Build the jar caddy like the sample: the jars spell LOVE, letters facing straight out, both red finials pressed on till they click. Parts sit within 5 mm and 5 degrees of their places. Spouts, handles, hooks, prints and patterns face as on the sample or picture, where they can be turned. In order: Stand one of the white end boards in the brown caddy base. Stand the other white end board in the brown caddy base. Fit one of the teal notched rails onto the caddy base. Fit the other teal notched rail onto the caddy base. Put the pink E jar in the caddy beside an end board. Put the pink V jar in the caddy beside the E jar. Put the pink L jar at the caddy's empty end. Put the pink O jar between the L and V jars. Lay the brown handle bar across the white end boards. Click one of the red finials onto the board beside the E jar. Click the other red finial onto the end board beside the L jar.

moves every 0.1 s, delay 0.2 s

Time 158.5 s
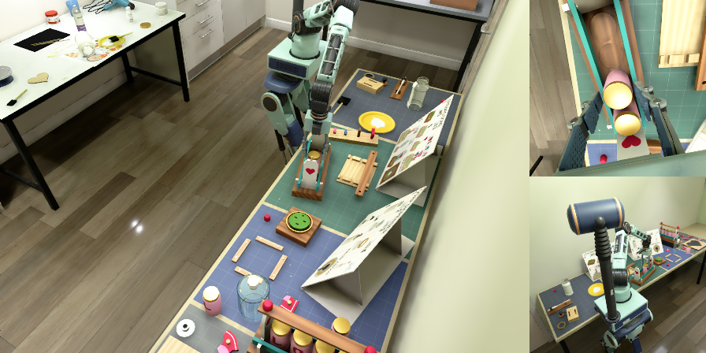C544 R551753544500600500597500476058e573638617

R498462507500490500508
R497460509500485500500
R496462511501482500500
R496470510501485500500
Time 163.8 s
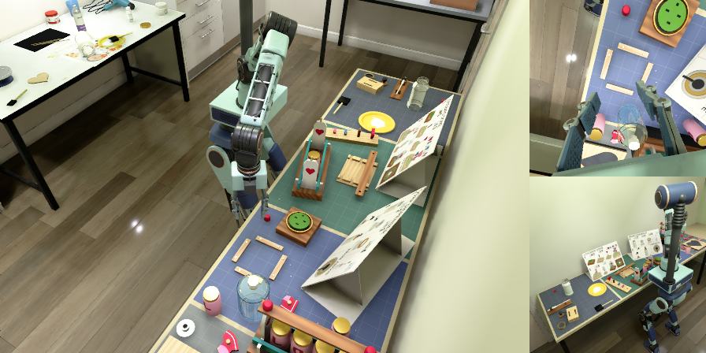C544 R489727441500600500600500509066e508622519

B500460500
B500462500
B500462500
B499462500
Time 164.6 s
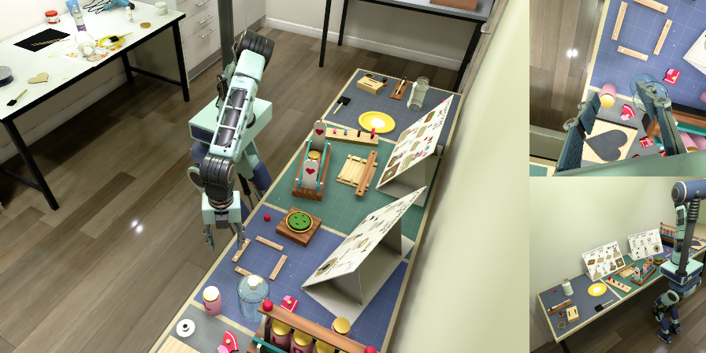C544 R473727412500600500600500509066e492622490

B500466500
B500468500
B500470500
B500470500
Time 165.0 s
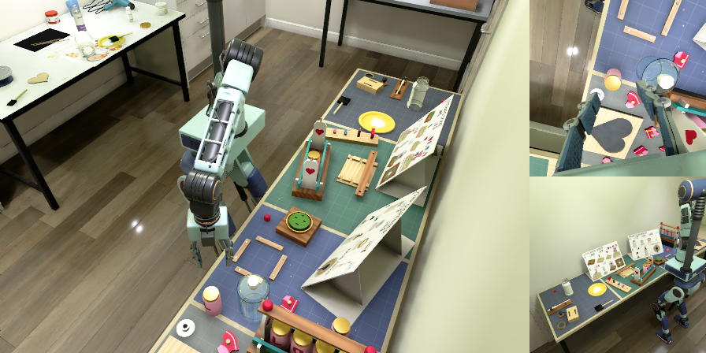C544 R466727399500600500600500509066e485622477

B500471500
B500472500
B499474500
B499475500
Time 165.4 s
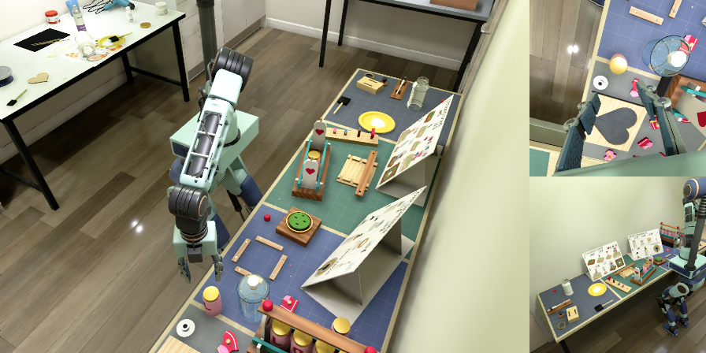C544 R460727388500600500600500509066e479622466

B500477500
B500478500
B500480500
B500481500
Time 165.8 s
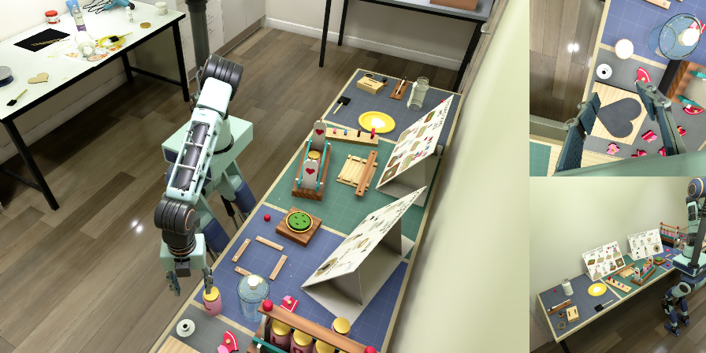C544 R455727379500600500600500509066e474622457

B500483500
B500484501
B500486500
B500487500
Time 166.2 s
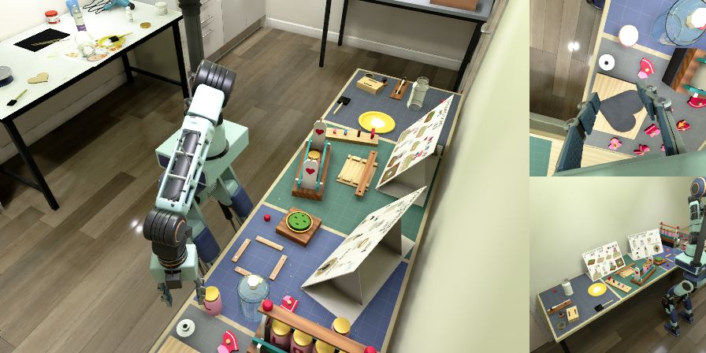C544 R451727372500600500600500509066e470622450

B500489500
B500491500
B500493500
B500494500
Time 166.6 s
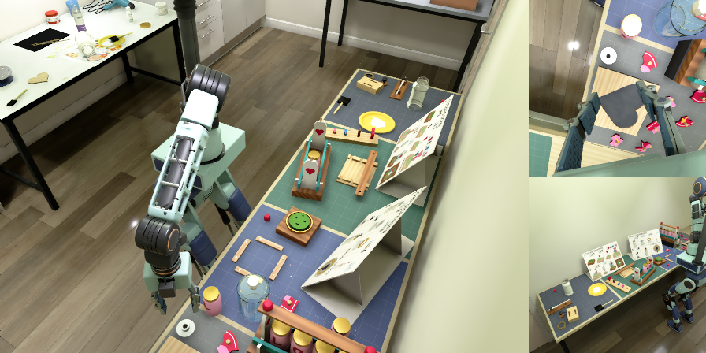C544 R449727368500600500600500509066e468622446

B500496500
B500498500
hold
hold
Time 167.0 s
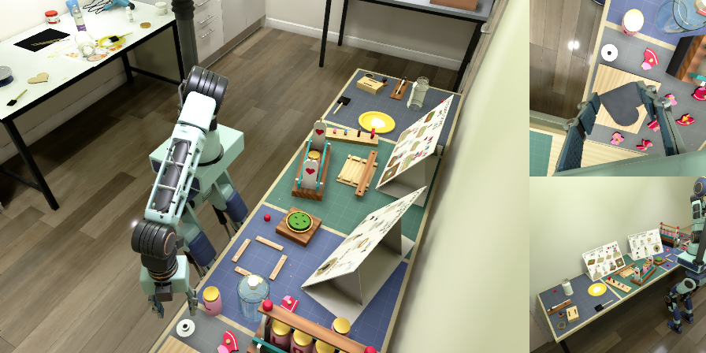C544 R448727366500600500600500509066e467622444

R497507502500493500500
R495515504500486500500
R493522507500481500500
R492525509500477500500
R491527511500475501500
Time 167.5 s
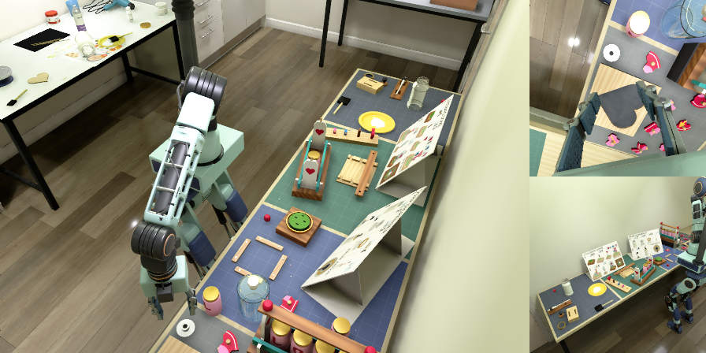C544 R446731368500600500597500523066e465622443

R491526510500476501500
R493521507500481500500
R494516504500486500500
R497509502500492500500
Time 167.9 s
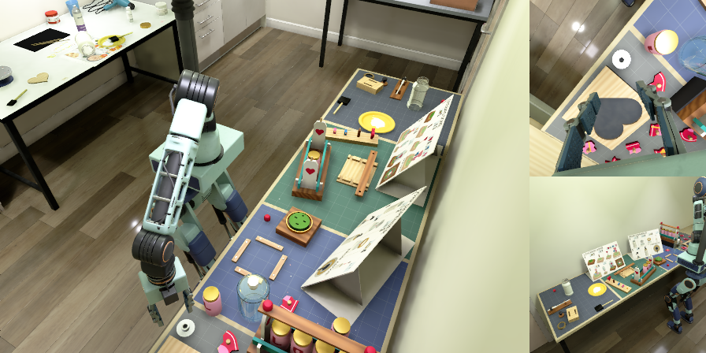C544 R443743372500600500583500555066e461623442

hold
hold
hold
R509502511500497500500
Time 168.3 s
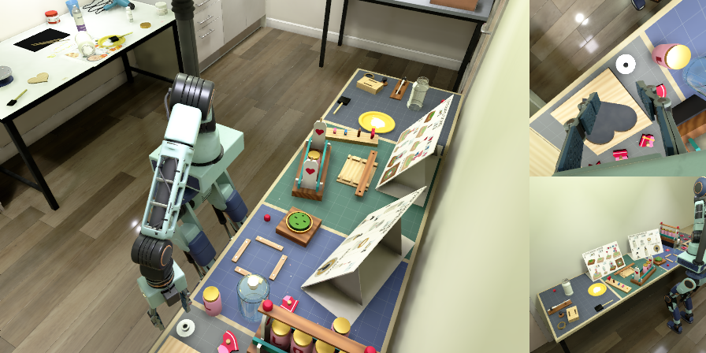C544 R442746373500600500577500564066e460624441

R518505522500494500500
R527506531500491500500
R530507534500489501500
R531509535500489501500
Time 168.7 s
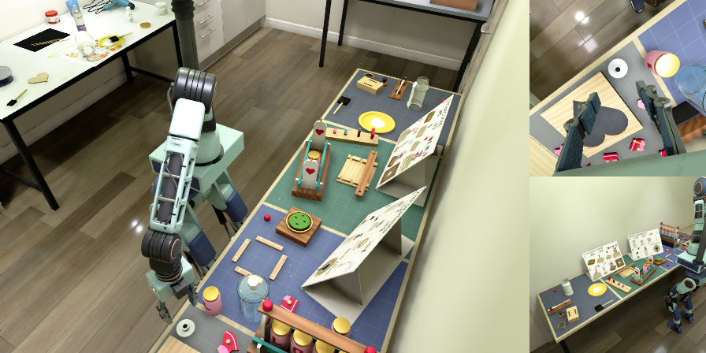C544 R449748381500600500572500570066e462620445

R530510534501489500500
R523512528501492500500
R515514518501495500500
R509510510501497499500
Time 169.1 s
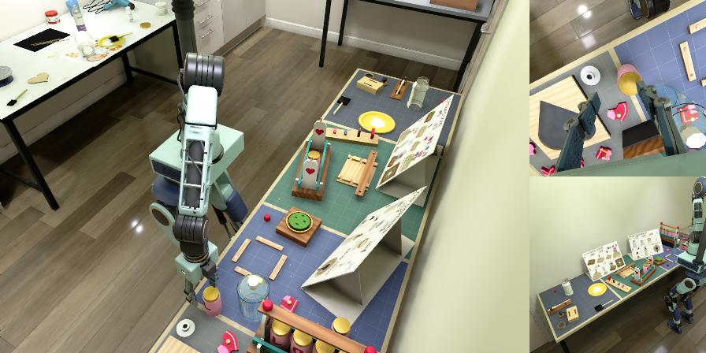C544 R461752395499600500560501580066e467615452

hold
R499500500500500500500
hold
hold
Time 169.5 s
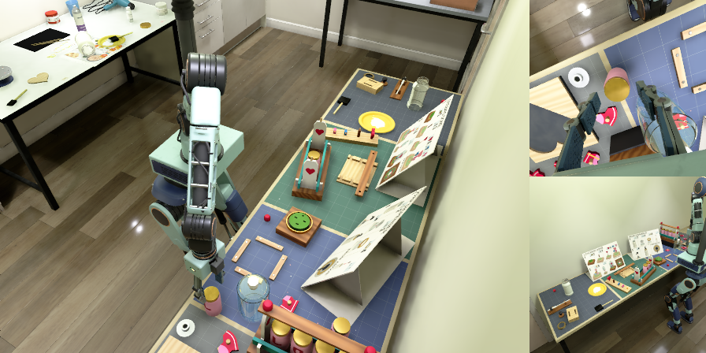C544 R463754397500600500558500582066e468616452

R500507500
R500514500500500499500
R500516499
R499513499
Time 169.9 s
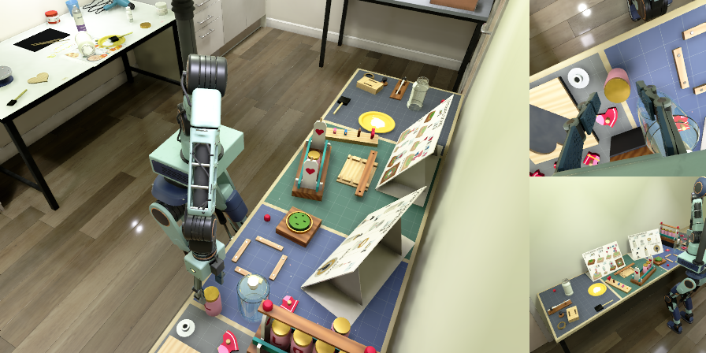C544 R463758397500600500558500582066e467617450

R500507500
hold
hold
R500500500
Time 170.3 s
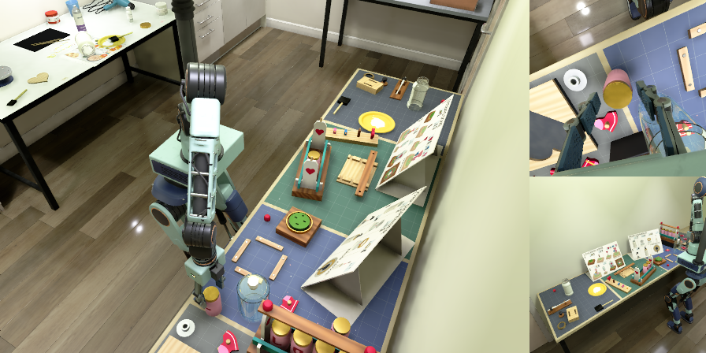C544 R463761397500600500558500582066e467619447

R500500500500500500460
R500500500500500500460
R500500500500500500460
R500500500500500500460
R500500500500500500490
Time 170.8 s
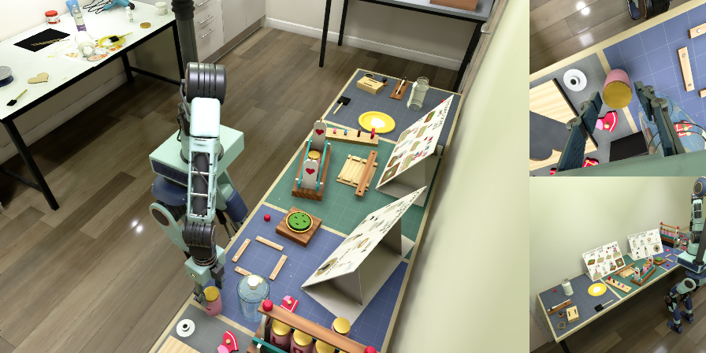C544 R463761397500600500558500582048e467619447

R500500500500500500490
R500500500500500500490
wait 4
R501488501
R504473502
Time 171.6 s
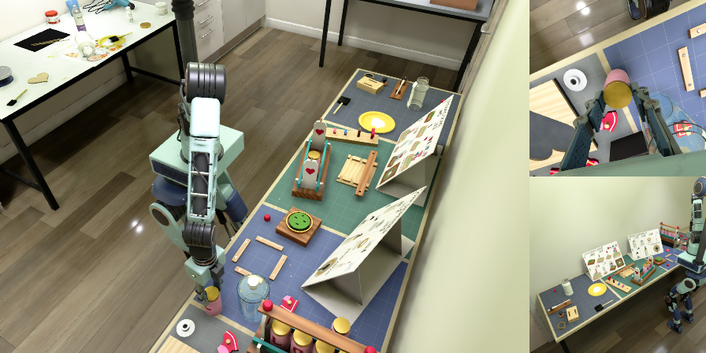C544 R463761397500600500558500582046e467619447

R509459504500501500500
R513451505501502500500e505478534
R515448506501503500500e504478536
R516448507500503500500e498479535
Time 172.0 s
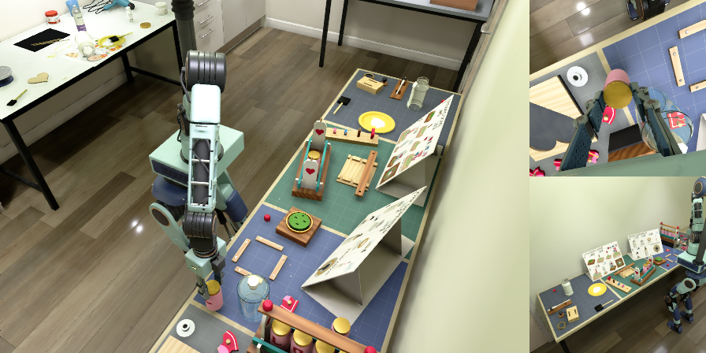C544 R466748399500600500559500581046e468611459

R516449507500502500500
R518450508501503500500
R523462511501504500500
R530473514500505500500
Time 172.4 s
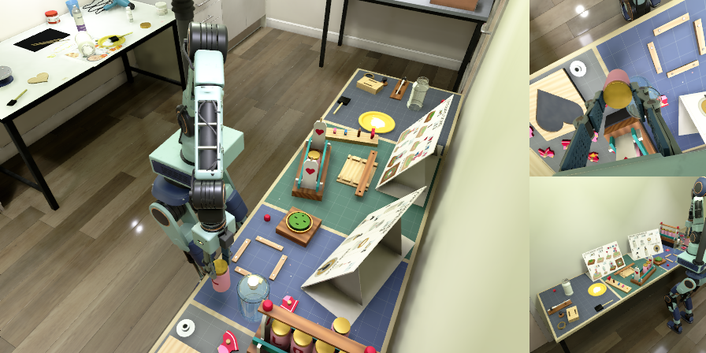C544 R473725402500600500562500579046e466603473

R538485521500506500500
R545493526500507500500
R547497528500508500500
R547498530501509499500
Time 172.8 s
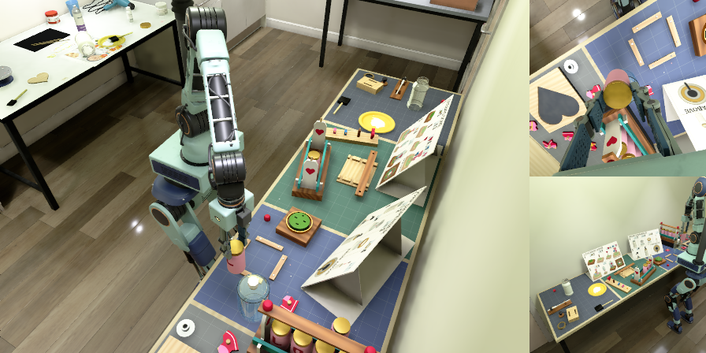C544 R487715409500600500568500573046e467600482

R545498532501509499500
R544497533500509499500
R542497534500509499500
R542497537501509499500
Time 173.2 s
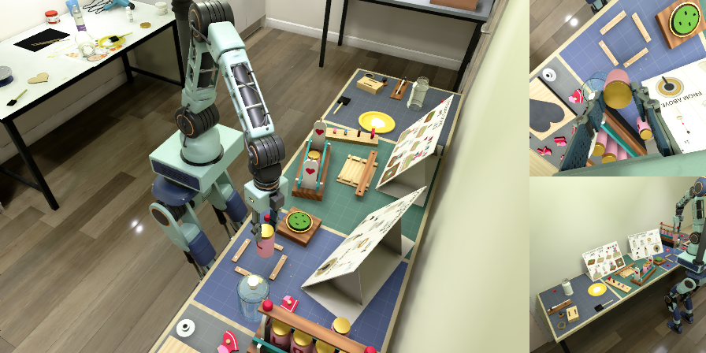C544 R507714422500600500577500563046e469599488

R540497539501509500500
R537497539500509500500
R535497540500509499500
R535497543501510499500
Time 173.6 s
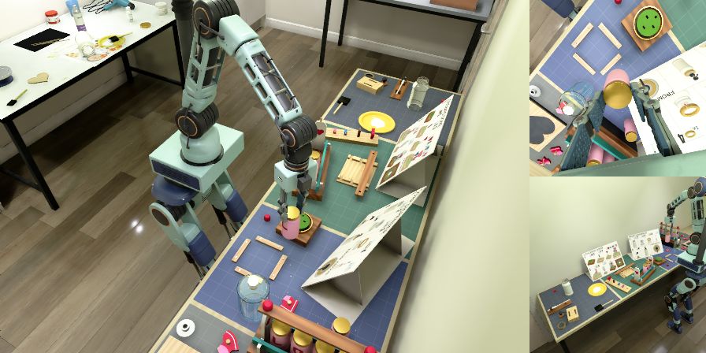C544 R525713438499600500585501552046e472599493

R532497544501510499500
R530497545500510499500
R528497547500510500500
R526497549501510500500
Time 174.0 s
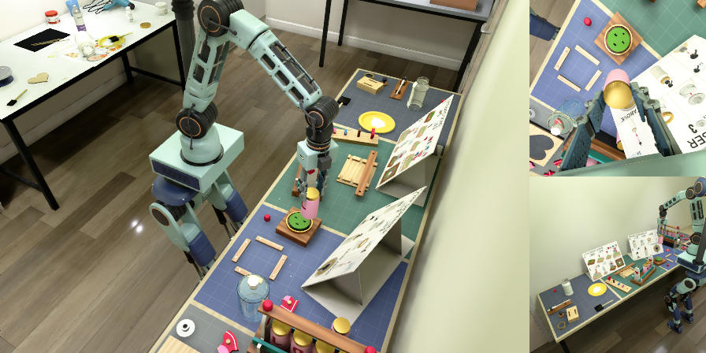C544 R539712457500600500592500539046e474599498

R523497550501509500500
R521497551501509499500
R518497551500509499500
R516497551500510500500
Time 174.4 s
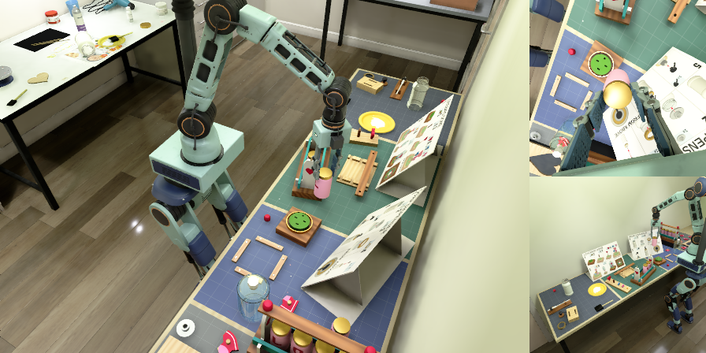C544 R551710479499600500597501525046e477600503

R513497552501510500500
R511497555501509500500
R509498554501509500500
R507501555501509500500
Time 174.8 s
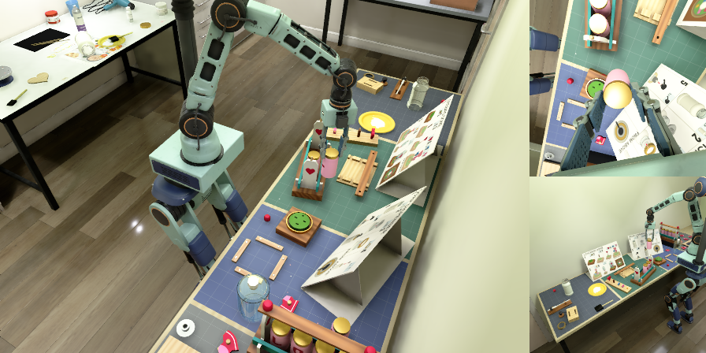C544 R557709501499600499599501511046e480600508

R505508554501509499500
R503515552500508499500
R502519550500508500500
R500521550501508500500
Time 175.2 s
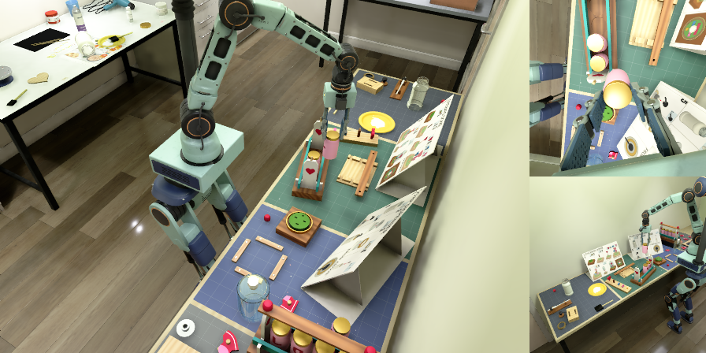C544 R560712525500600499600500497046e484602515

R498522551501508500500
R497523550501507500500
R496527547500507500500
R495531543500506500500
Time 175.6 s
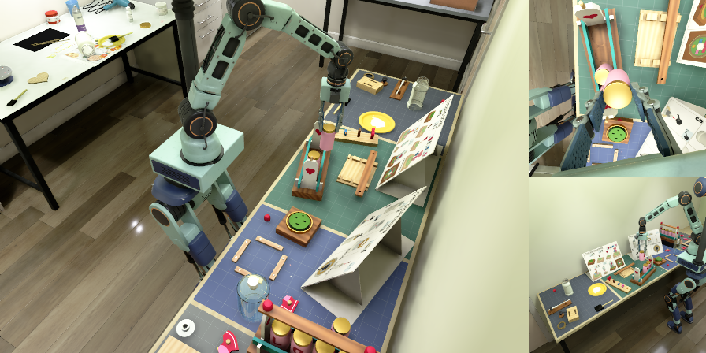C544 R560721547499600499599501485046e490607524

R496529535501505499500
R497522525501504499500
R497511514
R499503505
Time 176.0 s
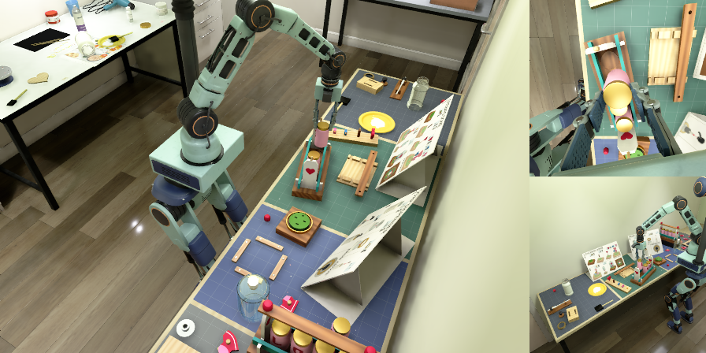C544 R558734564499600499597500477046e495613534

hold
hold
hold
R498507504
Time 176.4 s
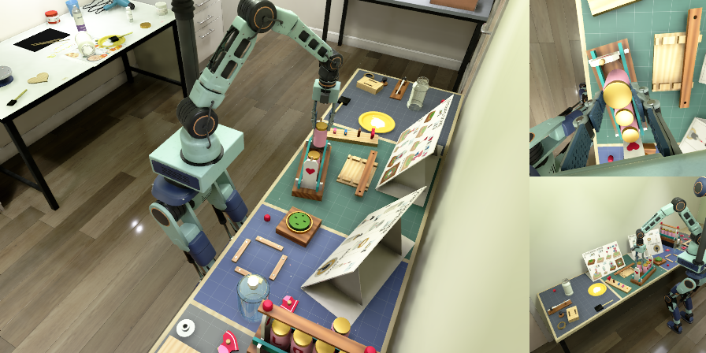C544 R558735566500600500597500476046e495613534

R497514509
R497519512
R498520510499500500500
R499523506
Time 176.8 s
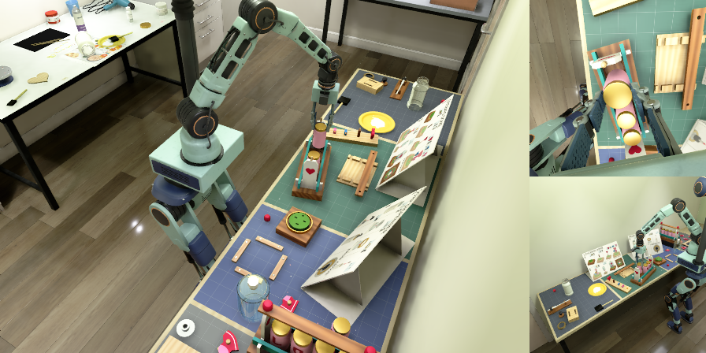C544 R557739569500600499597500476046e497616537

R499526503
R499522501
R500515500
R500511500
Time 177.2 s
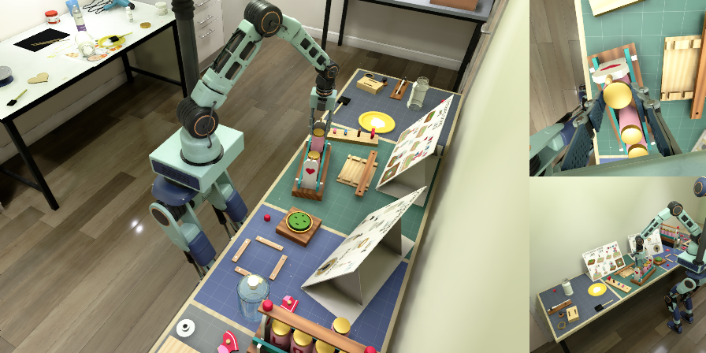C544 R557750571499600499597500476046e501621541

R500509500
R500505500
R500503500
hold
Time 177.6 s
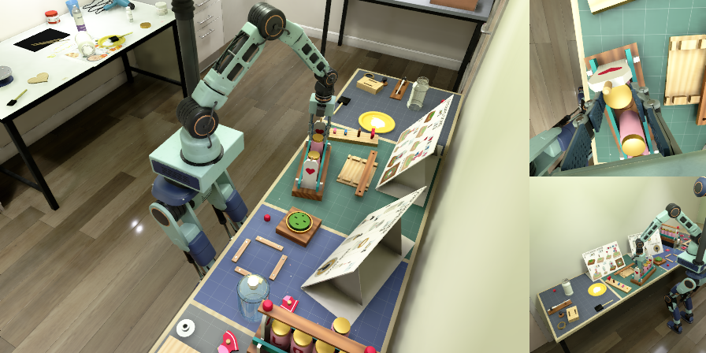C544 R557754571499600499597500476046e503623542

R500503500500500500500
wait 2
R500502500
R500501500500500500512
hold
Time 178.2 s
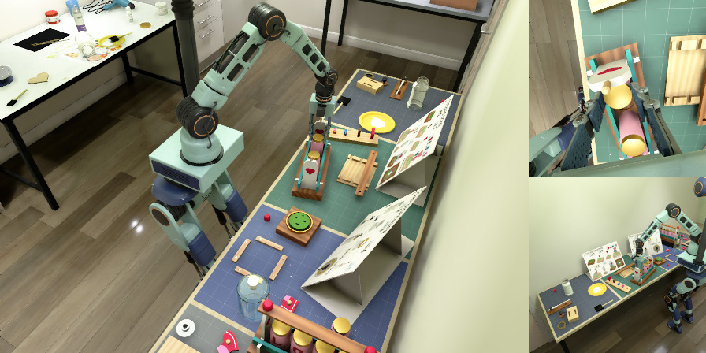C544 R557754571499600499597501476046e503623542

hold
hold
hold
hold
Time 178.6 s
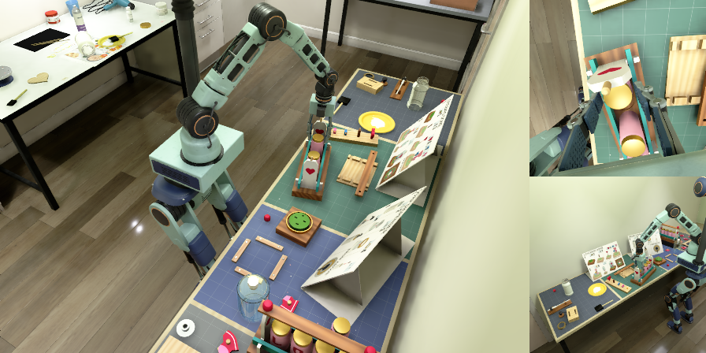C544 R557754571499600499597501476058e503623542

R500485498
R502472494500499500500
R506470483500498500500
R511477471500497500500
R516482460500495500500
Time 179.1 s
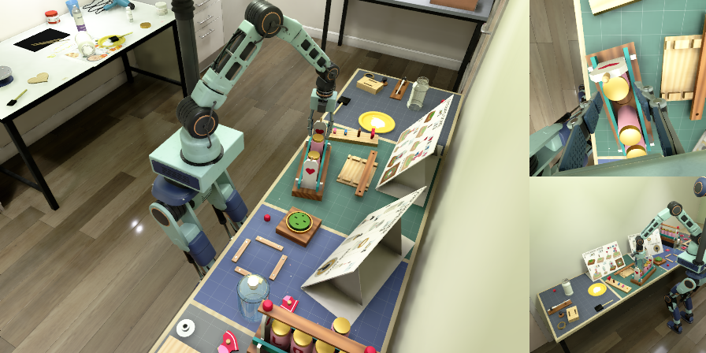C544 R558745568500600499597500478058e500618538

R517484453500494500500
R517486449500494500500
R517486448499494500500
R516486449499495501500
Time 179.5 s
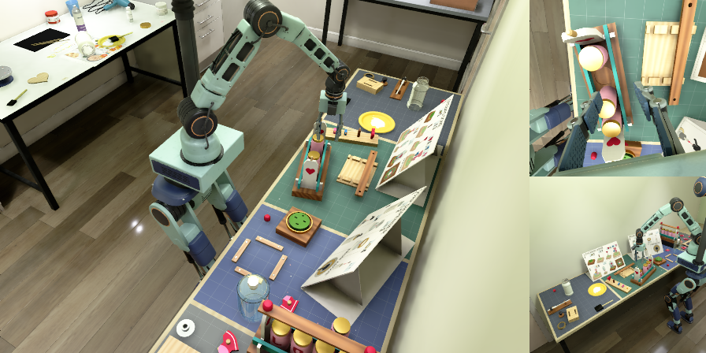C544 R565738548500600500599500486058e500614527

R516486450500495500503
R514486449500494500500
R514486447499494500500
R513486448499494500500
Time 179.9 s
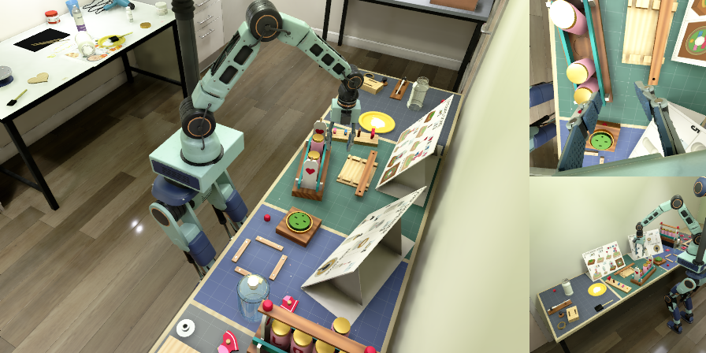C544 R571732526500600500600500494061e500612517

R512486449500494500500
R511485447500494500500
R511486447500494500500
R510486448499494500500
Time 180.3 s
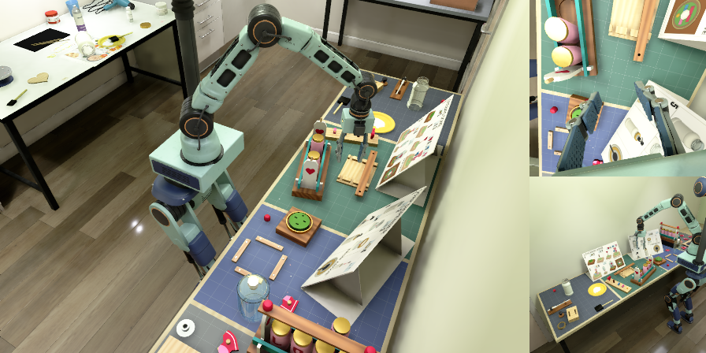C544 R577725503499600500600501504061e501612507

R509486447499494500500
R507486447500494500500
R507486448500494500500
R506485447499494499500
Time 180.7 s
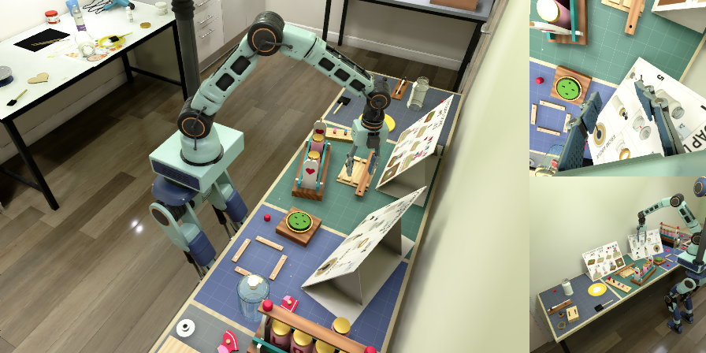C544 R580719480499600500599501513061e503614497

R505486447499494499500
R504485446500494500500
R504486447500494500500
R503487446499494500500
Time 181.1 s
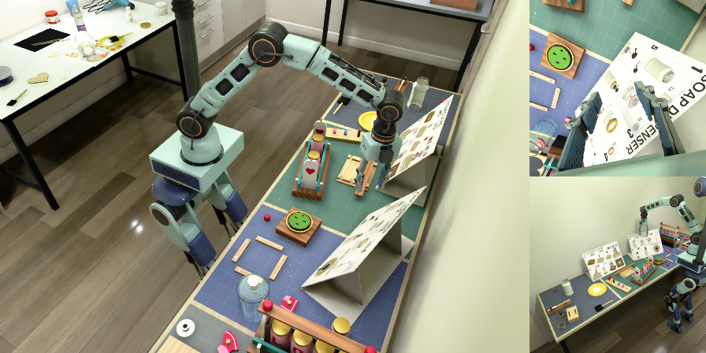C544 R583713457500600500598500522061e505617487

R501489447499494500500
R500493445499494500500
R498497446499494499500
R495499446498494498500
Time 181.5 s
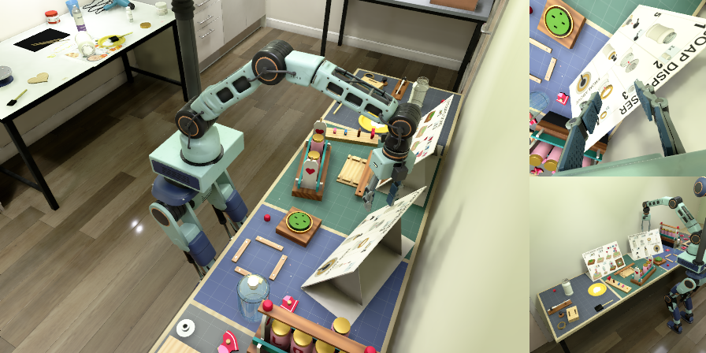C544 R583708433500600500595500531061e508625476

R490500445497494497500
R486500447497494496500
R482499448496494496500
R477501451496495497500
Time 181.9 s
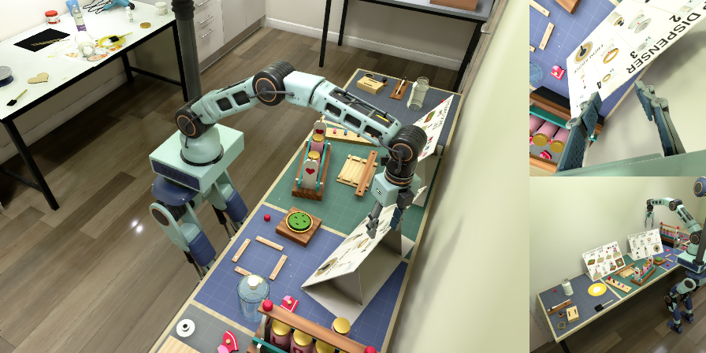C544 R579707409504600497592498540061e507631464

R475504453496495498500
R476514459497495499500
R479526466499496500500
R481537474501497503500
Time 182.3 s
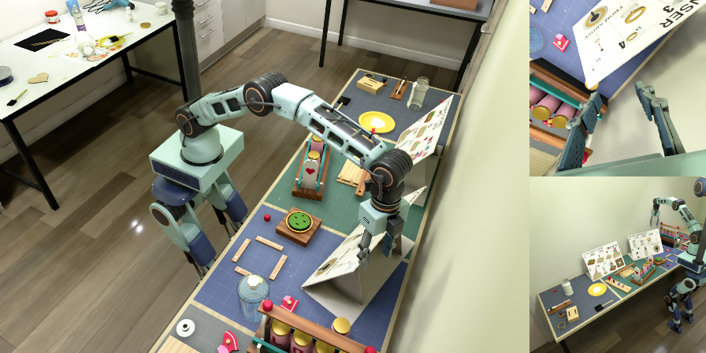C544 R569710389508599493588497547061e501633456

R482545477502498504500
R483549480504498505500
R484547481504498504500
R486541483503498503500
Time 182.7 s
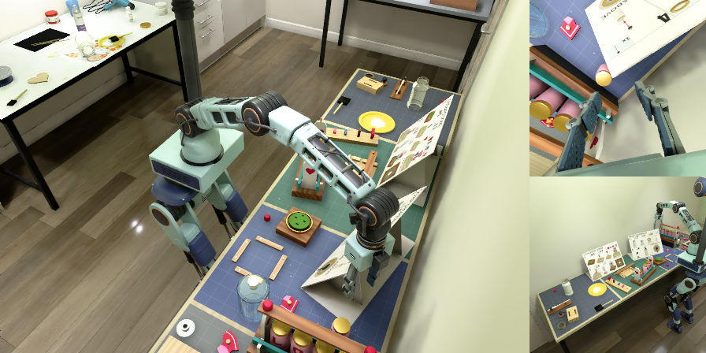C544 R560731378502600498586499551061e502645446

R489530487
R493517493
hold
hold
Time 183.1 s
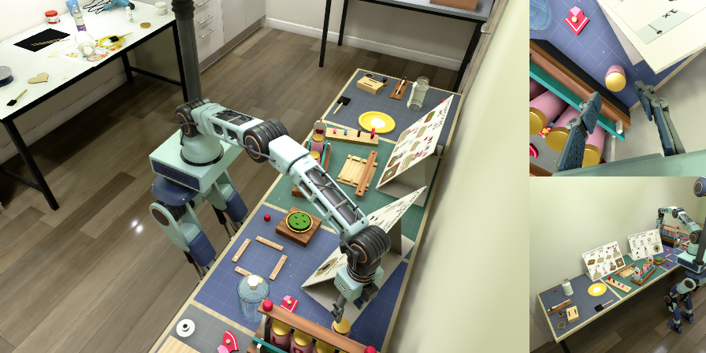C544 R556742373500600500585500552061e502655440

hold
R500508499500496500500
R500515499500493500500
R501520498500492501500
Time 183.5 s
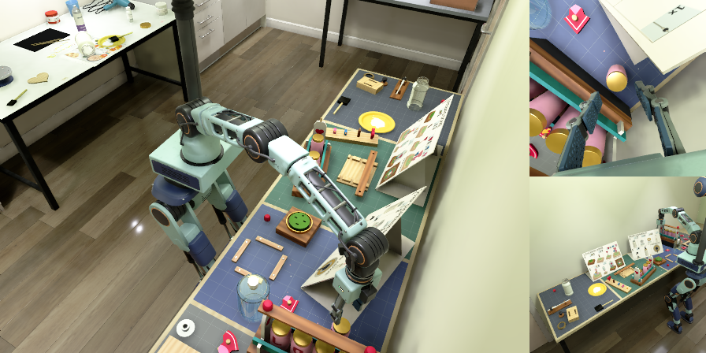C544 R556743373500600500584500554061e502656440

R501519499500492500500
R501519500500494500500
R499517499
R500516499
